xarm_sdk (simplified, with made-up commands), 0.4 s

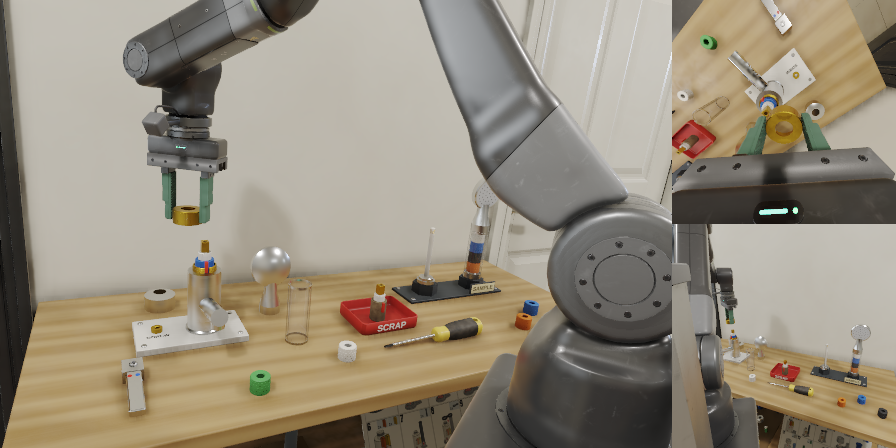R 666 -32 209, 1 0 -100, 92 39 1, 46. Base. Camera 91 495 415, 48 -84 -26, -85 -51 8
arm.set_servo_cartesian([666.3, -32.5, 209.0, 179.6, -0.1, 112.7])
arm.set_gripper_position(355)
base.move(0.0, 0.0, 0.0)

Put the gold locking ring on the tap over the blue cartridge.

arm.set_servo_cartesian([640.1, -44.0, 220.1, 180.0, -0.2, 142.0])
arm.set_gripper_position(278)
